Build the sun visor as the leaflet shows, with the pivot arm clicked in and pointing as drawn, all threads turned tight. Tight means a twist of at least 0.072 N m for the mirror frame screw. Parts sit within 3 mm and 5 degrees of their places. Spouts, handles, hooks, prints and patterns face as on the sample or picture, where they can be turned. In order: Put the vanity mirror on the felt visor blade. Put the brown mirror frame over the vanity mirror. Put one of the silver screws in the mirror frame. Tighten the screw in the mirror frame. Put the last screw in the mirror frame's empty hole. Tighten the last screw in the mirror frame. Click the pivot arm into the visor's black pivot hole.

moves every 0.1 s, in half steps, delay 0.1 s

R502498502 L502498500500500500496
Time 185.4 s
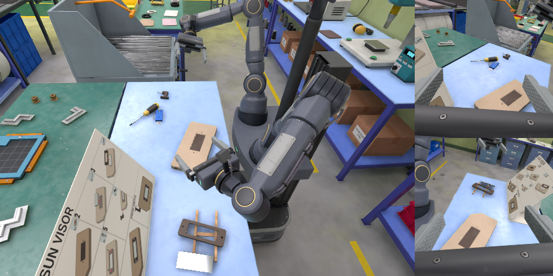C544 R487611485514527405407472478110e554572538 L496619362446516583583493555110e573575368

L502510492498496498500
L503528476492490496500
L501548458488482494500
L501562444484476490500
L501572438482472488500
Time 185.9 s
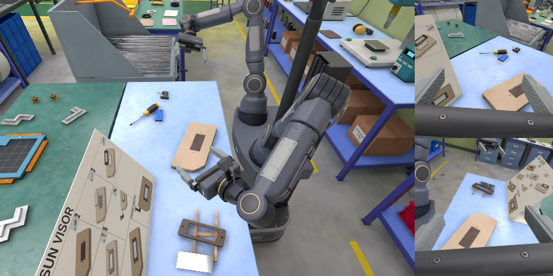C544 R487611486514527405407472478110e554572538 L496628354438525574576494565106e573576366

L501574434482472486500
L501576434484472486500
R502500500 L501574434484470486500
L503574434484470484500
L503574434484472482500
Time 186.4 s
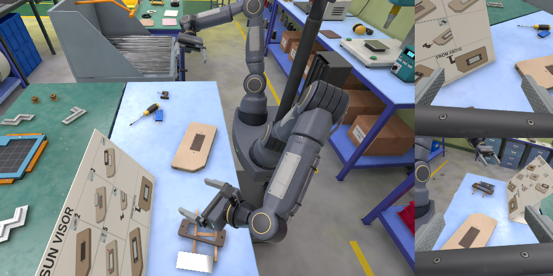C544 R487611485514527405407472478110e554572538 L495648336426544551555496583106e572578362

L504576432486472482500
L504574432488470482500
L506574432488470482500
L506574432488470480500
L508574432490470480500
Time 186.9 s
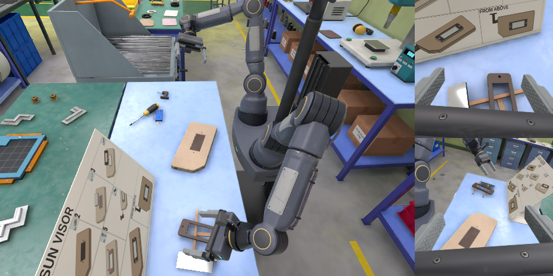C544 R487611485514527405407472478110e554572538 L496669318425561525531498595106e569583356

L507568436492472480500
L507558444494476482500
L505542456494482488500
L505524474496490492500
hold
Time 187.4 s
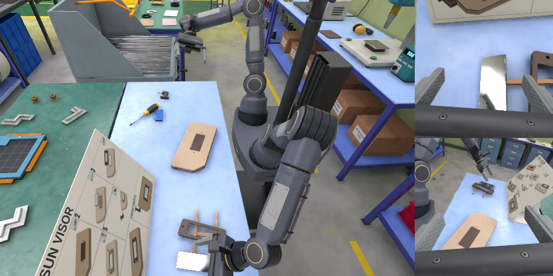C544 R487611485514528405407472478110e554572538 L497683305431572509513500599106e565588351

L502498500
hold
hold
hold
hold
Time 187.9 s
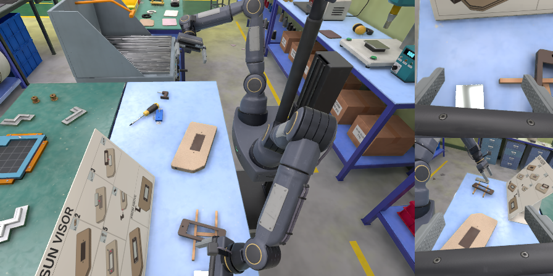C544 R487611485514527405407472478110e554572538 L497683304431572508512500599106e565588351

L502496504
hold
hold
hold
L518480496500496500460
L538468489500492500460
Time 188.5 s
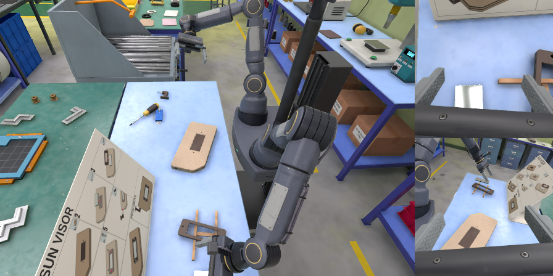C544 R487611485514527405407472478110e554572538 L497683305431572508512500599106e565587352

L564476481500490498460
L579496476500488498500
L568516480500490498500
L548524485500492498466e516508488
L522518492
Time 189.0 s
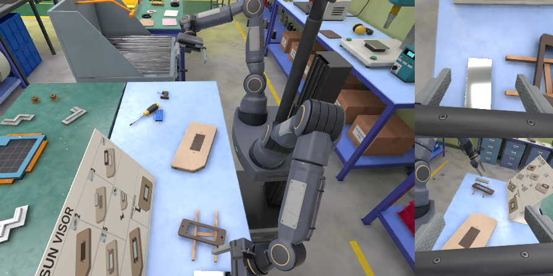C544 R487611485514527405407472478110e554572538 L513681300432573502503500600075e570585353

hold
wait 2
L502498502
hold
hold
L490512502
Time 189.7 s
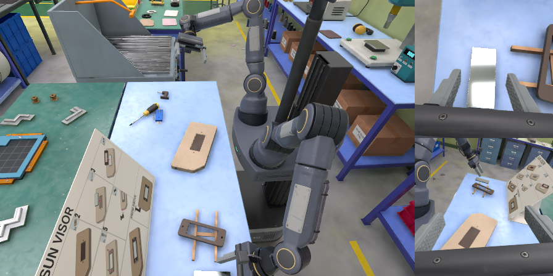C544 R487611485514527405407472478110e554572538 L515683299432573501502500600062e571585352

L478526502
L476534501
L480534502
L488530502
L496522502
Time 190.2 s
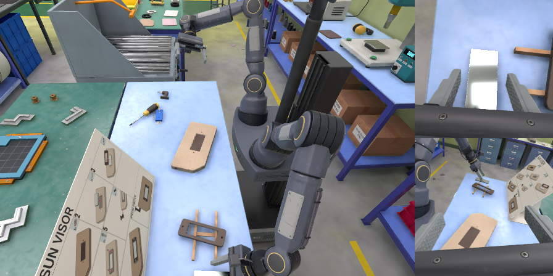C544 R487611485514527405407472478110e554572538 L510690299432573502502500600062e568590348

L502512500
hold
hold
L500496502500500500479
hold
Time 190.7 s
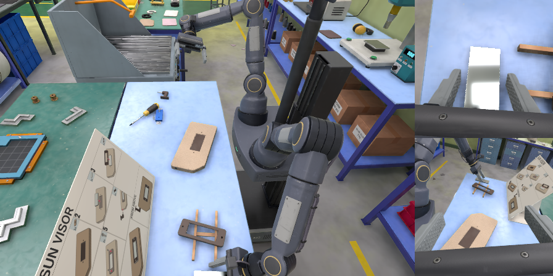C544 R487611485514527405407472478110e554572538 L509693299432573501502500600062e568591347

hold
hold
hold
hold
L502498500498500502494
hold
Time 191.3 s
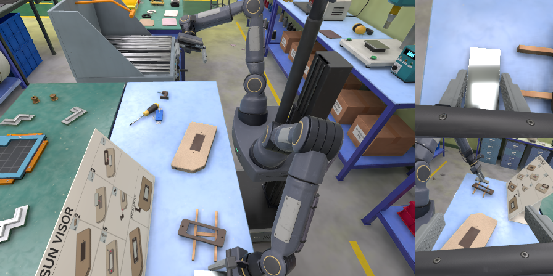C544 R487611485514527405407472478110e554572538 L509693299432573501502500600045e568591347

L502498502500500500500
hold
hold
L502472506500504500500
L500446514500510500500
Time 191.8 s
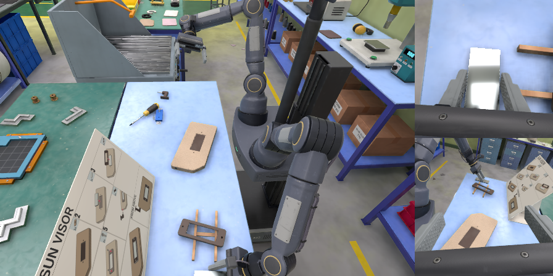C544 R487611485514528405407472478110e554572538 L509691299432573502503500600045e568590348

L497430538500522500500
L495430566500532500500
L490442592500538500500
L488464608500540500500
L487484614500540502500
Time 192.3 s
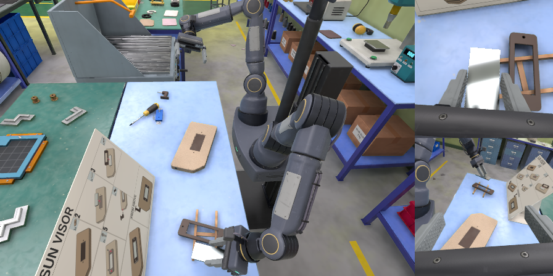C544 R487611485514527405407472478110e554572538 L507676318435574520530500595045e570581358

L489492616502540502500
L489496616502540500500
L489498614500540500500
L489500614500540500500
L489498614500538500500
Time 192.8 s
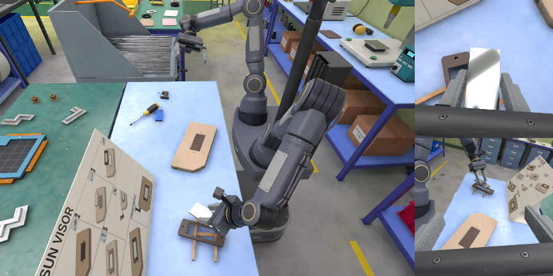C544 R487611485514527405407472478110e554572538 L504676348447573542562500578045e571577365

L490498612500538500500
L491498614500540500500
L492498610502538500500
L492498612502538500500
L492498612500538500500
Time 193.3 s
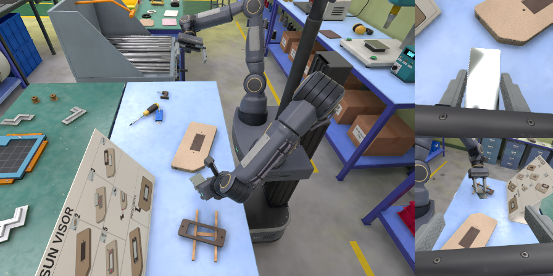C544 R487611486514527405407472478110e554572538 L501676378465573558586500551045e569575368

L492498610500538500500
L492498610500538500500
L494498608500538500500e468512485
L494498608502538500500e460516483
L494498608502538500500e448520487
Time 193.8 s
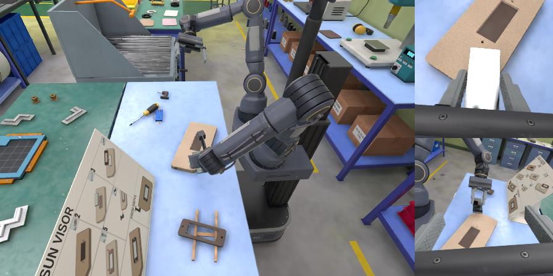C544 R487611486514527405407472478110e554572538 L499676407488573567598500518045e561577365

L492500606500538502500
L492506608500540502500
L492516604500538500500
L492524592502534500500
L496532570502526500500
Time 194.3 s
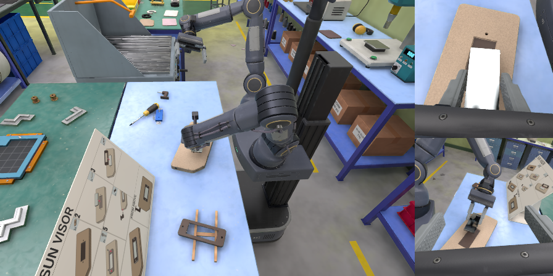C544 R487611486514527405407472478110e554572538 L496679434512573567599500483045e541585365

R504498500 L499534544500514500500
L502526520500506500500
L502514506
L502506500
L502502500
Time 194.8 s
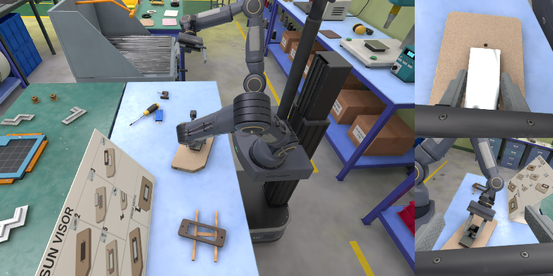C544 R487611486514527405407472478110e554572538 L496685440517573566597500476045e532589367

hold
L502500500
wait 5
L502498498
hold
hold
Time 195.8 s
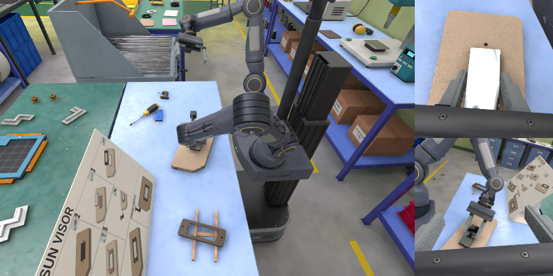C544 R487611486514527405407472478110e554572538 L496686440517573566597499476045e532589367

hold
L502504502
L504510504500500502500
L504512504
L504508502
L502504500
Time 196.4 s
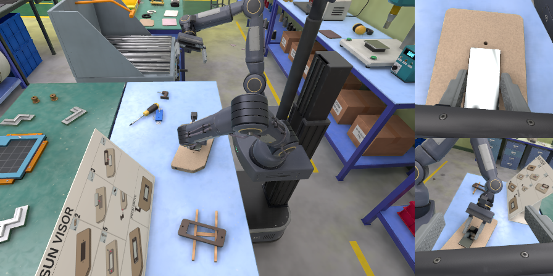C544 R487611486514527405407472478110e554572538 L496688441516573566597500476045e531590366

hold
hold
L502500498500500500515
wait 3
L500498500
hold
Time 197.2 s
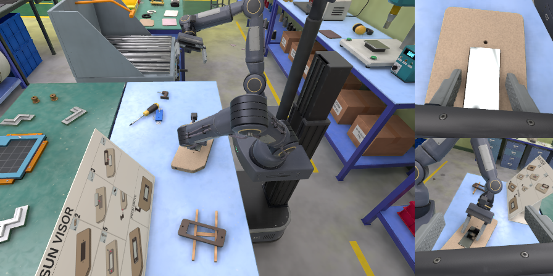C544 R487611486514527405407472478110e554572538 L496688441516573566597500476060e531591366

L502498500
hold
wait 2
L502476490500496500516
L503456476500490500500
L507454450500478500500
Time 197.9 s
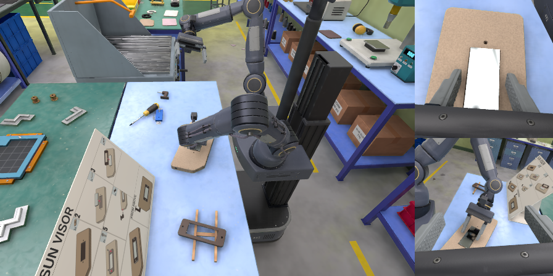C544 R487611486514527405407472478110e554572538 L496685439515573567598500478060e536587366

L510466426500466500500
L508478412500462500500
L508488410500462500500
L510496408500462500500
L510498404498460500500
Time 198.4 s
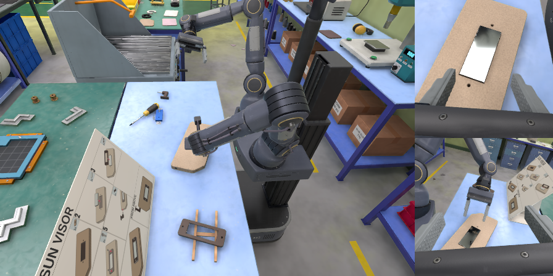C544 R487611486514527405407472478110e554572538 L498678419493573568600500510076e557579365

L510498406498462500500
L510500406500462500500
L510500406500462500500
L510500406498462500500
L510500404498462500500
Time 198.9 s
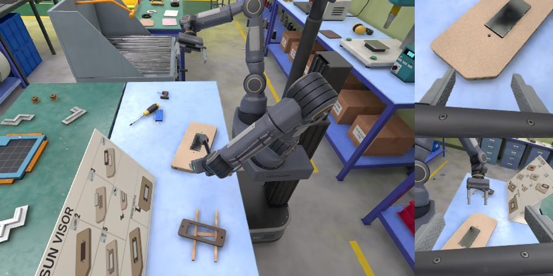C544 R487611486514527405407472478110e554572538 L500678394470573561590500544076e568575368

L510500402500460500500
L510498404500462500500
L512498404500462498500
L512498404498462498500
L512500402498462500500
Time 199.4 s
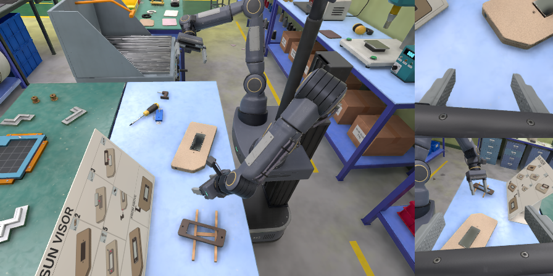C544 R487611486514527405407472478110e554572538 L503678367451574546568499573076e572574369

L510500404498462500500
L512500404500460500500
L514502404500462500500e506508484
L514504408500464500500
L512506426498470500500
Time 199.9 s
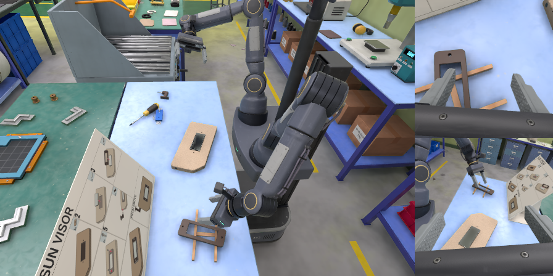C544 R487611486514527405407472478110e554572538 L506679342438574526539500592076e573576366

L507508446498478500500
L505504472500488500500
hold
hold
hold
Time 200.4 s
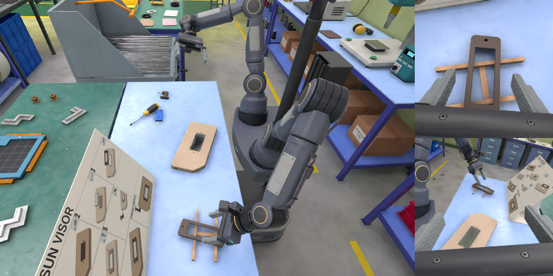C544 R487611486514527405407472478110e554572538 L507680332436574518526500597076e572577364

hold
hold
hold
L500498502
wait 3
L490514506
L480528510
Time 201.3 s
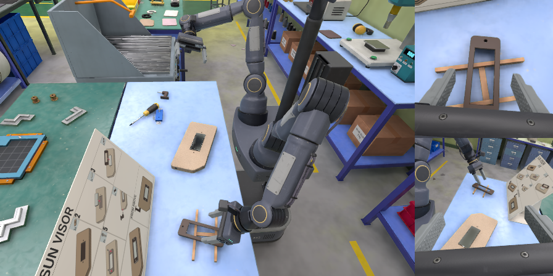C544 R487611486514527405407472478110e554572538 L506681332436574517526500597076e572577364

L476536509
L480532508
L488530506
L496524504
L502512502
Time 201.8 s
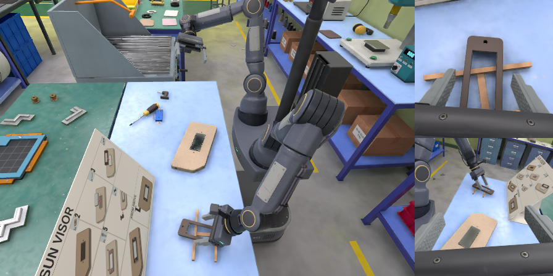C544 R487611485514527405407472478110e554572538 L501690334436574518526500597076e569582357

hold
L502498500
L502498500500500500477
hold
hold
hold
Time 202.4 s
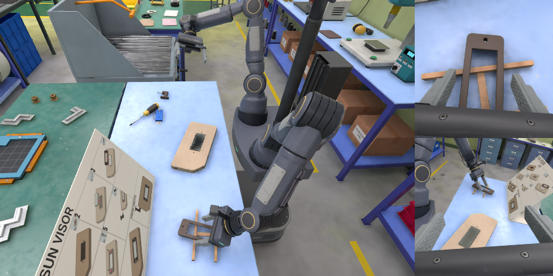C544 R487611485514527405407472478110e554572538 L501690334436574518526500597062e569582357

hold
hold
L502500500500498500495
hold
L502498502500500500500
hold
